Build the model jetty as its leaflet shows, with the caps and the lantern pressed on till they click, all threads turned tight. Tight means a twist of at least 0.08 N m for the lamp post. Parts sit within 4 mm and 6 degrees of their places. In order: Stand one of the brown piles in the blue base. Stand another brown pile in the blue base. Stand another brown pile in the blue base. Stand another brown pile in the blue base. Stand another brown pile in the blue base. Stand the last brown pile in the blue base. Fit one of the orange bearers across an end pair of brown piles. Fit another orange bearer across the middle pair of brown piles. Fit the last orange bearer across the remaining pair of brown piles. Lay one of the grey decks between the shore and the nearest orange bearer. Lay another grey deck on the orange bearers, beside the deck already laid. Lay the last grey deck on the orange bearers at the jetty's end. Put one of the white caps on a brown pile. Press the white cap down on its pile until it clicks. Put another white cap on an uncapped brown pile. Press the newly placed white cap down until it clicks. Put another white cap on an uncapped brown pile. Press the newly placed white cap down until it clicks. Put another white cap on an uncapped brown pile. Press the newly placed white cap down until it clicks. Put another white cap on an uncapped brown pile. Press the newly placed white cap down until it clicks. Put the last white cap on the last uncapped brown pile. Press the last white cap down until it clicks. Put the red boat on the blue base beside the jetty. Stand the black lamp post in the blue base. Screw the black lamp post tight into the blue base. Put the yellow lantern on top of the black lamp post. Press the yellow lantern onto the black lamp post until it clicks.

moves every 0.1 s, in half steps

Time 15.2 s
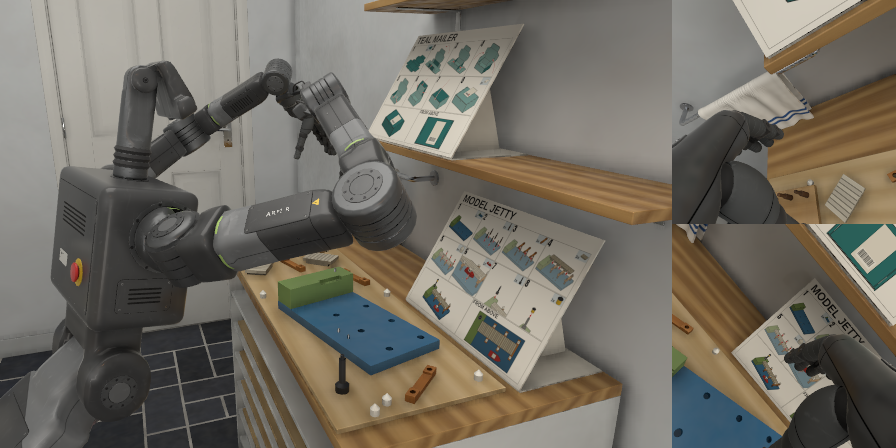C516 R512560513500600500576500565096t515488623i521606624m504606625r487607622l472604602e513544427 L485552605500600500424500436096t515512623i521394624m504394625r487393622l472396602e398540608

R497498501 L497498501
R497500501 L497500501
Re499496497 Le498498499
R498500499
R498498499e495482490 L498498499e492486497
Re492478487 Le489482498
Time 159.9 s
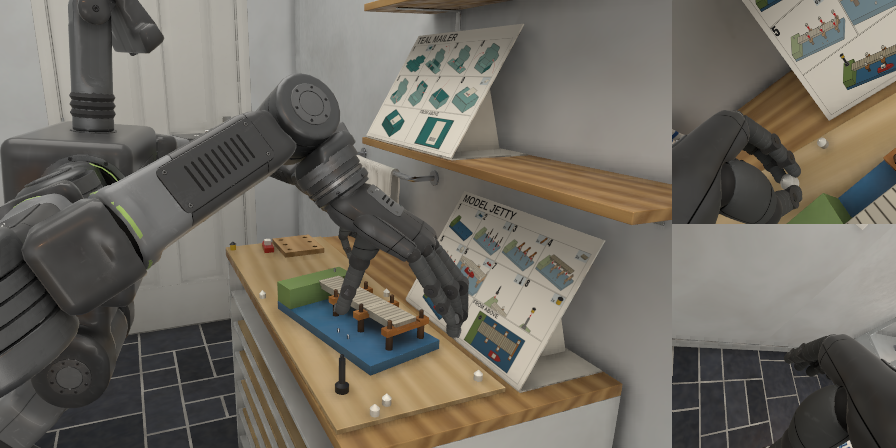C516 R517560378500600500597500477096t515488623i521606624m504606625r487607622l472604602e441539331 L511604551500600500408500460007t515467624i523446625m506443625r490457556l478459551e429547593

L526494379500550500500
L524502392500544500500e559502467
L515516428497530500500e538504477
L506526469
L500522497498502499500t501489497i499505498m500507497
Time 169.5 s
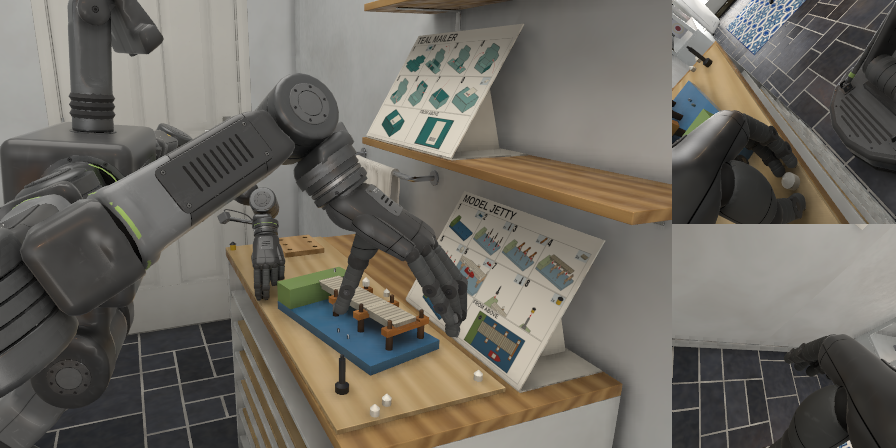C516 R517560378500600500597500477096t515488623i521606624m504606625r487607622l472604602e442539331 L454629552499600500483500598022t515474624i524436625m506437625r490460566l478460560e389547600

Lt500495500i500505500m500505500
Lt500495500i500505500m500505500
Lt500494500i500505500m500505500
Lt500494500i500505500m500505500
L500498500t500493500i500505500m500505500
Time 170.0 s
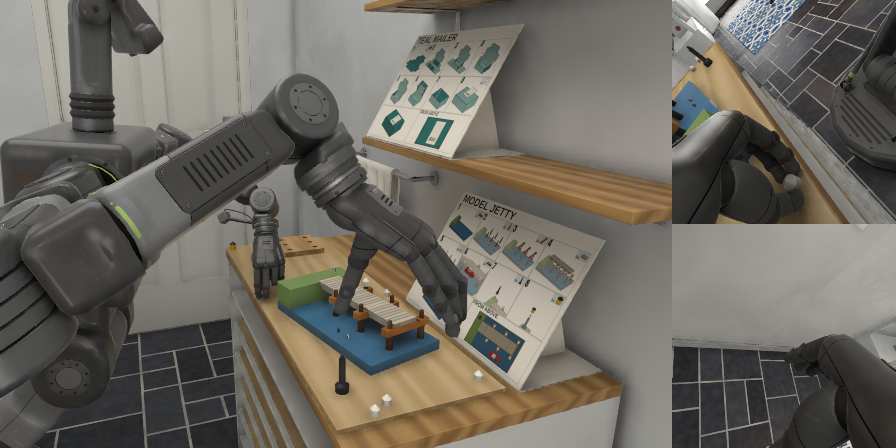C516 R517560378500600500597500477096t515488623i521606624m504606625r487607622l472604602e442539331 L454629552500600500483500598011t515470625i524444626m506444626r490460566l478460560e389547600

L503484500t500498499i500506500m500500499
L508464496t500493498i499502499m500503498
L524434483500498500500t501487496i498504498m500506497r500500498l501500498
L541414466500496500500t502482495i498505497m500508497r500500497
L564408451500494500500t502486496m500506497l501500497e550492504
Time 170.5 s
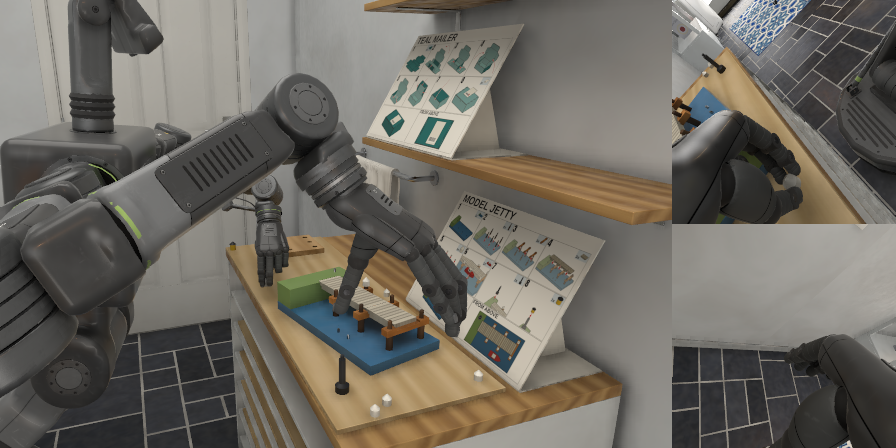C516 R517559378500600500597500477096t515488623i521606624m504606625r487607622l472604602e442539331 L457621550500600500482500598008t515468625i524445626m506445626r490460565l479460559e390546600

L580418440500492500500r500500497
L595442430502490501500m499507496r500500497l501500498
L602468425499488502500t501486496i498507498l500500498
L607482421500486500500i498507497r500500497l500500498
L607486421498486499500t501484495i498508497m500508497l500500498
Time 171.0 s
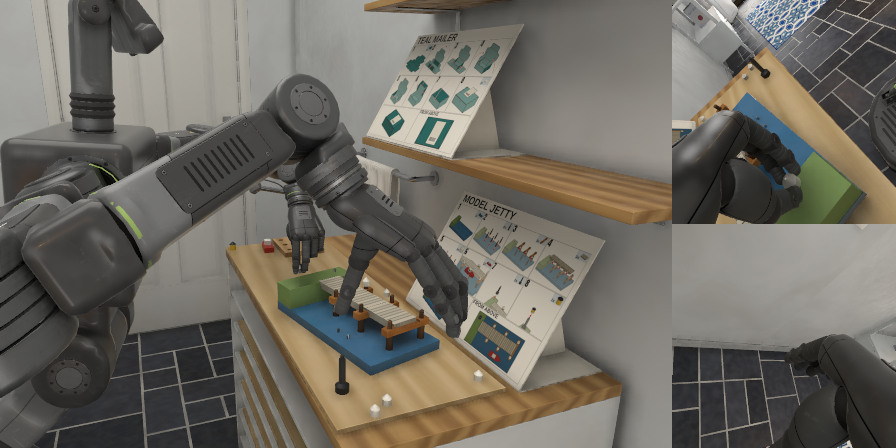C516 R517560378500600500597500477096t515488623i521606624m504606625r487607622l472604602e442539331 L481605532499600500473500596007t515467625i524445626m506445625r490460561l479460555e415545598

L603490420500488500500t502483494i498509496m500508496r500499497l500499498
L591498429500490497500l500499498
L563514452500492497500r500499498l500499498e569502467
L528528481
L506524499r500499499l500499499
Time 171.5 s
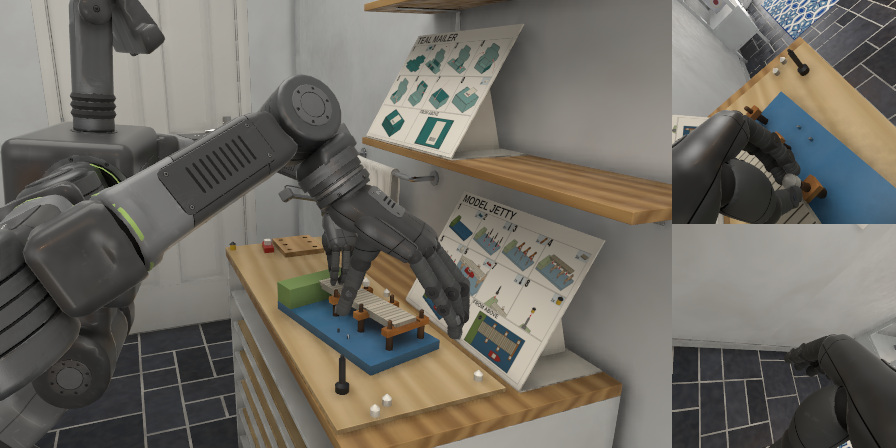C516 R517560378500600500597500477096t515488623i521606624m504606625r487607622l472604602e442539331 L500607517499600500466500594007t515467624i524445625m506445625r490459557l478459552e436546590

hold
hold
Lr499499499l500500499
hold
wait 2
L496498502
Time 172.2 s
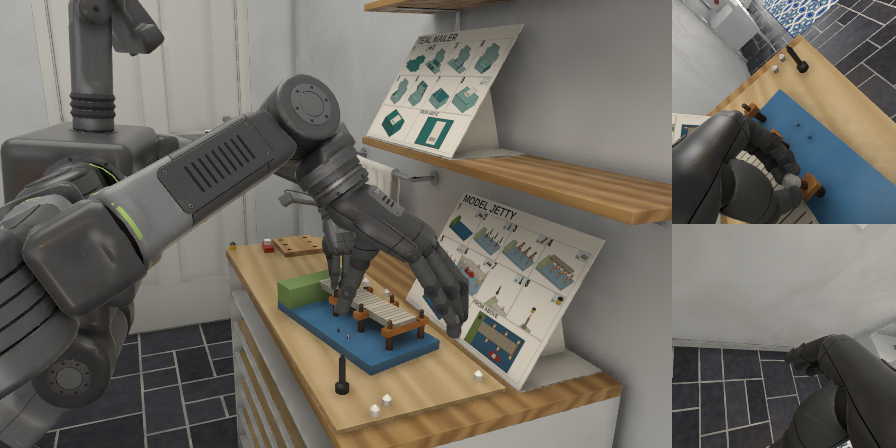C516 R517560378500600500597500477096t515488623i521606624m504606625r487607622l472604602e442539331 L500608518500600500465500594007t515467624i524445625m506445625r490458556l478459551e436547590

hold
hold
hold
L500500500498500503500
L500500500496500505500
L500502500495500503500
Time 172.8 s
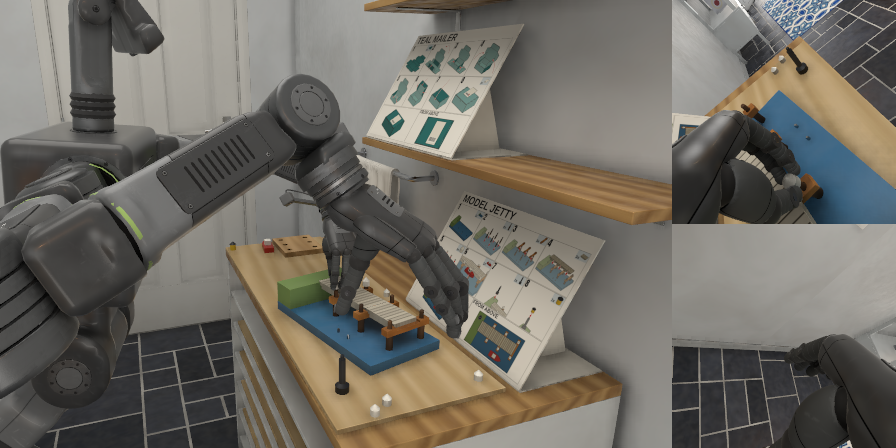C516 R517560378500600500597500477096t515488623i521606624m504606625r487607622l472604602e442539331 L499609517498600498465501594007t515467624i524445625m506445625r490458556l478459551e436548590

L500502500
L497506500
L497510500
L497512500
L499510502
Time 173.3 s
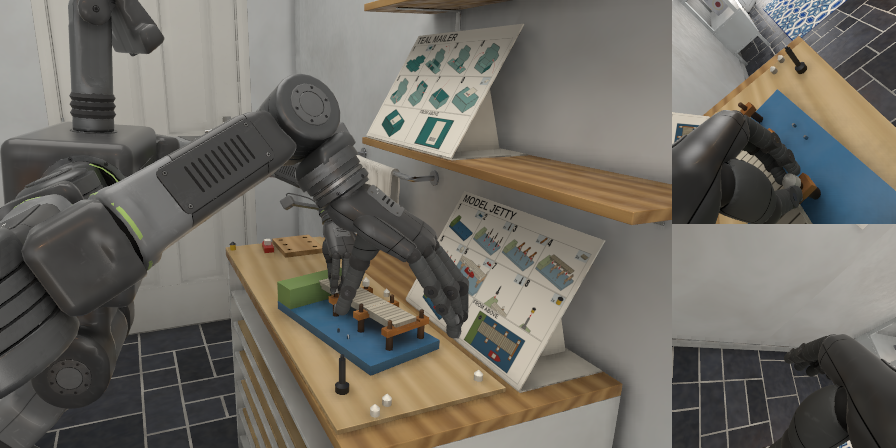C516 R517560378500600500597500477096t515488623i521606624m504606625r487607622l472604602e442539331 L499611517497600497465502594007t515467624i524445625m506445625r490458556l478459551e436549590

L499506502
hold
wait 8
Lt501491497i499505498m500505498
L499496502t500499500i500501500m500501500
Lt500501500i500499500m500499500
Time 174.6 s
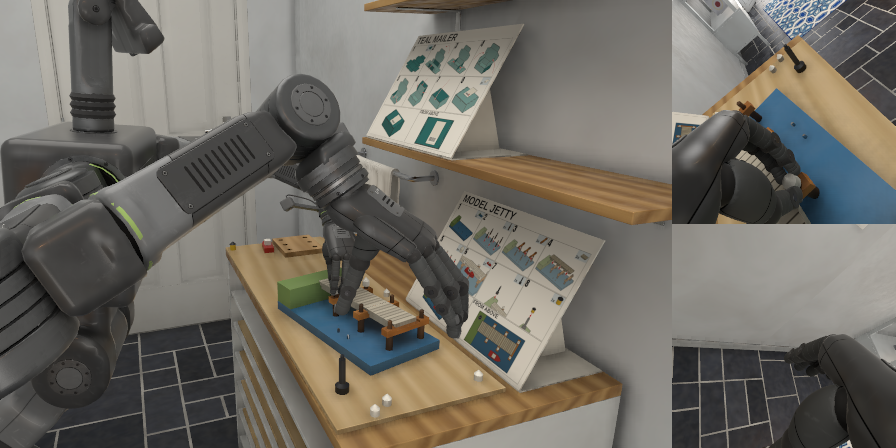C516 R517560378500600500597500477096t515488623i521606624m504606625r487607622l472604602e442539331 L499611517497600497465502594008t515468624i524445625m507445625r490458556l478459551e436549590

Lt500501500i500498500m500498500
Lt500501500i500498500m500498500
L500494500t500502500i500497500m500497500
L500474500t500507500i500490500m500489500r500502502l500501501
L500454497t500512500i500485500m500484500r500502506l501502505
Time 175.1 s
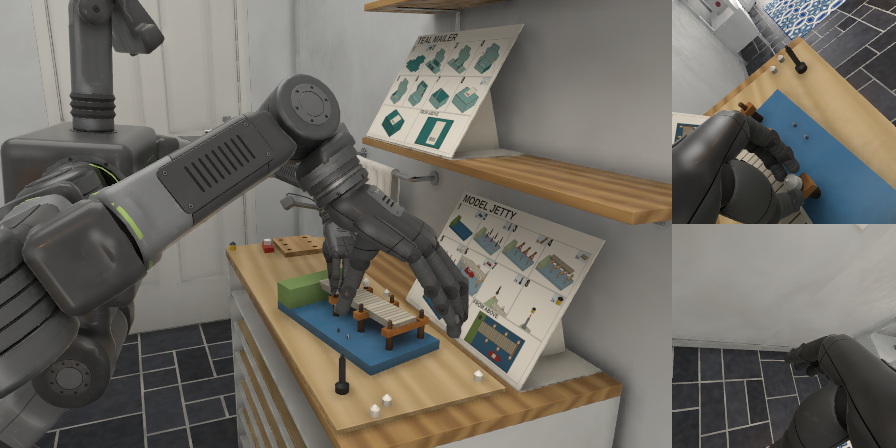C516 R517560378500600500597500477096t515488623i521606624m504606625r487607622l472604602e442539331 L499611517497600497465502594014t515470625i524442625m506442626r490458556l478459551e436549590

L501460488503500500500t500512500i500485500m500484500r500500505l501501504
L506482477504500498500t500507500i500490500r500500504l501502504
L509498469505500497500m500496500r500500502l500501504
L509504469504500495500r500500502l500501504
L506506479502500497500r500500502l500499503
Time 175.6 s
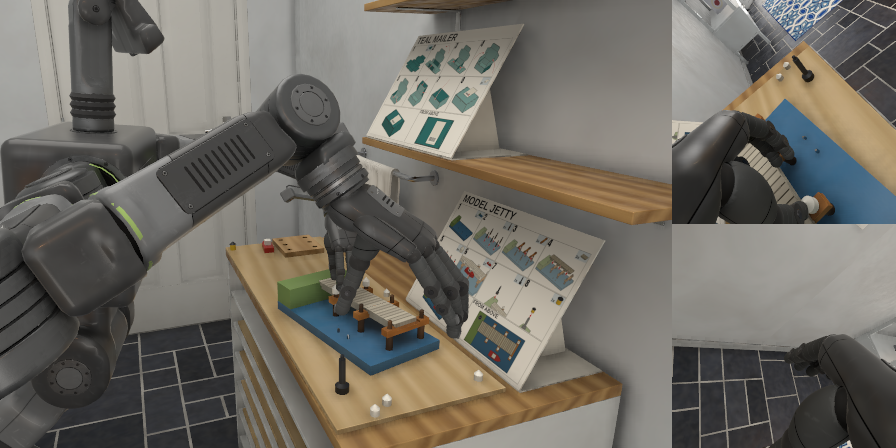C516 R517560378500600500597500477096t515488623i521606624m504606625r487607622l472604602e442539331 L501605512499600500465500594043t515482625i524425625m507424626r490459563l478461558e440546588

L501510493r500500502l501500502
L499518502r500500502l501500501e505498497
L498524503r500500502e501504498
L499524502
L498528503r500501501
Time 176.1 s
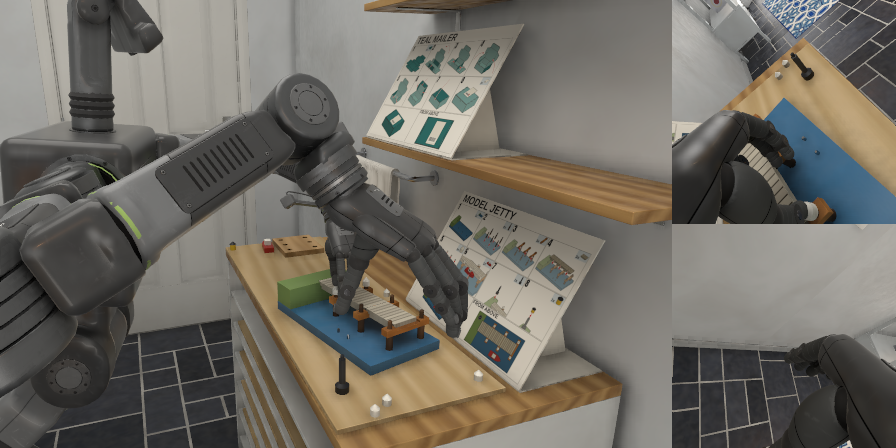C516 R517560378500600500597500477096t515488623i521606624m504606625r487607622l472604602e441539331 L502608511500600501465499594042t514481624i524425625m507424626r490459565l479461560e441547587

L498528503t501500500
L496524505
L496512505t502502501
L496498505
L498482503
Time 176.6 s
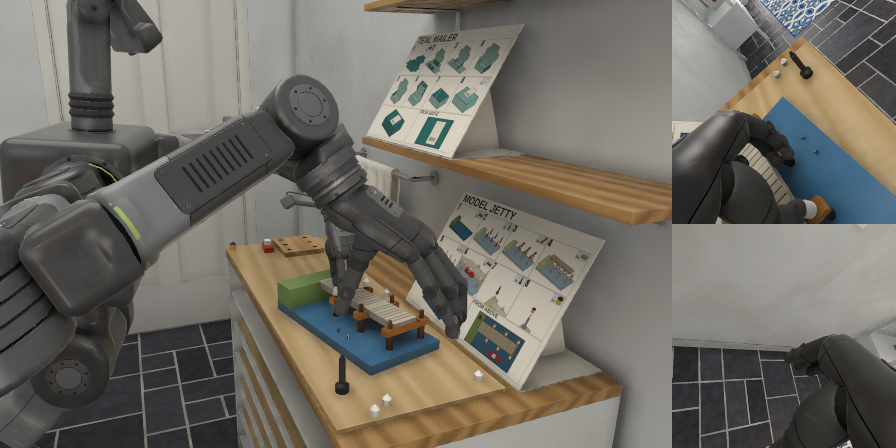C516 R517560378500600500597500477096t515488623i521606624m504606625r487607622l472604602e441539331 L502608511500600502465498594041t515481624i524425625m507424626r490460566l479461560e441547587

L499468502t501503501
L499470502t500501500
hold
Lt500499500
hold
hold
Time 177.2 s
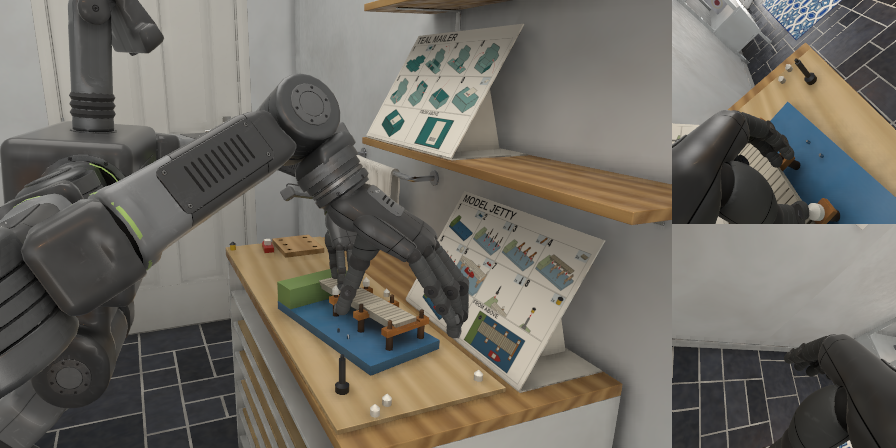C516 R517560378500600500597500477096t515488623i521606624m504606625r487607622l472604602e441539331 L502603511500600501465499594043t516482625i524425625m507424626r490460566l479461560e440545587

L501482506
L508468516
L530476549500498500500
L555500586500496500500e495502503
L569518613500494500500e496510502
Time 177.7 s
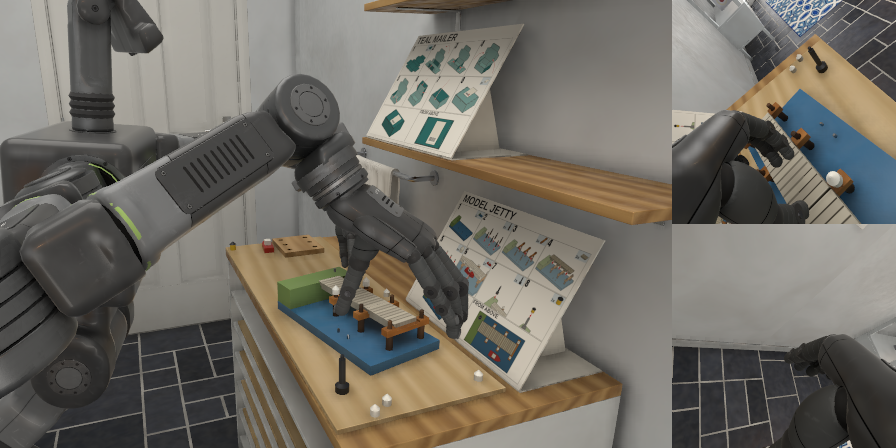C516 R517560378500600500597500477096t515488623i521606624m504606625r487607622l472604602e441539331 L509601522500600500464500593042t516482625i524425625m507424626r490460566l479461560e439545588

L574526619500494500500e502516497
L571544614500494500500e510528490
L566562605500494500500e522536482
L559578597500494500500e531542473
L552578586501494498500
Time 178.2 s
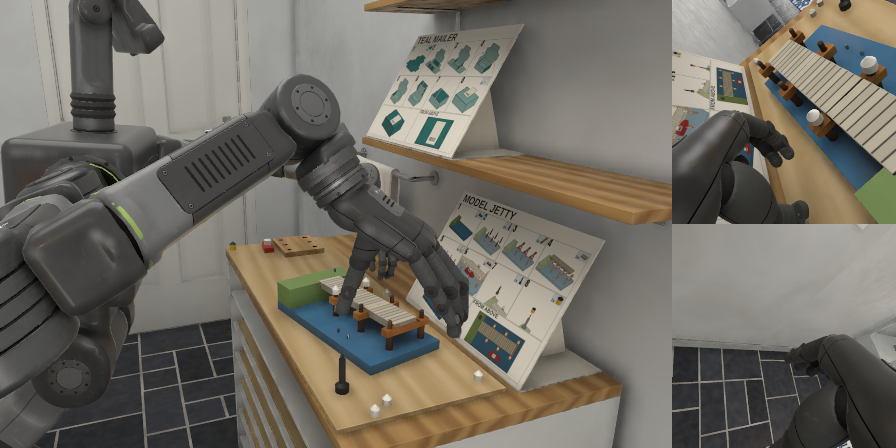C516 R517560378500600500597500476096t515488623i521606624m504606625r487607622l472604602e441539331 L525614548499600499459500591042t516482625i524425625m507424626r490460566l479461560e443552585

L539564566
L525542543501498498500
L514518521
hold
hold
hold
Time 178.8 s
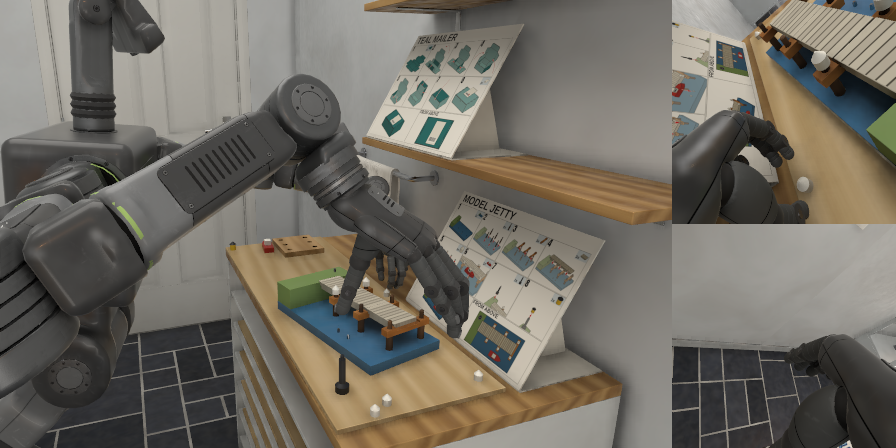C516 R517560378500600500597500477096t515488623i521606624m504606625r487607622l472604602e441539331 L530622556500600500458500591042t516482625i524425625m507424626r490460566l479461560e449558579

hold
L497514500t499494500i500505500m500506500
L497530500
L496536499t500494500i500505500m500506500
L497528500t500494500i500506500m500506500
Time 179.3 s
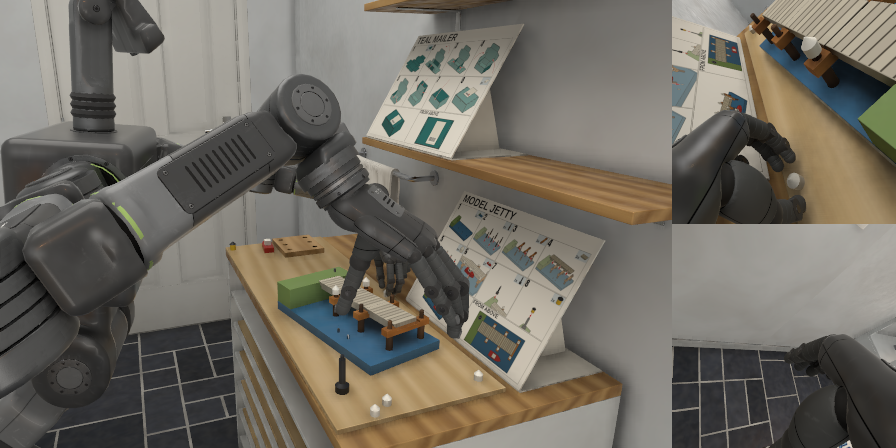C516 R517560378500600500597500477096t515488623i521606624m504606625r487607622l472604602e441539331 L530627556500600500458500591032t515477625i524429625m507430626r490460566l479461560e449560578

L497516500t500495500i500505500m500506500
Lt500495500i500506500m500506500
Lt500494500i500506500m500506500
Li500506500m500506500
Lt500494500i500506500m500506500
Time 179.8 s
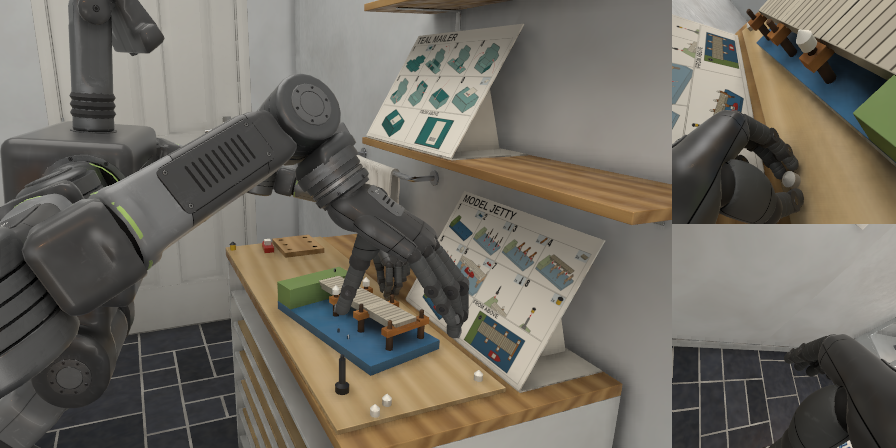C516 R517560378500600500597500477096t515488623i521606624m504606625r487607622l472604602e441539331 L530629556500600500458500591016t515470625i524438626m507439626r490460566l479461560e449561578

Lt500493500i500506500m500506500
Lt500492499i500506499m500506499
Lt500496499i500506500m500501499
Lt500492497i499502499m500503498
L498498499500498500500t501486496i498504498m499506497r500499498l500499498
